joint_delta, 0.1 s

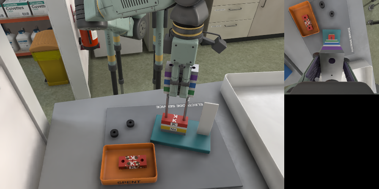R joints 25 118 -76 72 -66 110 -22, 744 153 211, -1 0 -100, -98 22 1, 31. Torso joints 587. Base. Camera 1163 66 559, -74 -2 -67, -1 100 -2

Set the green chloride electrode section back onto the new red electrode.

R506495499514498491506489 B500500500
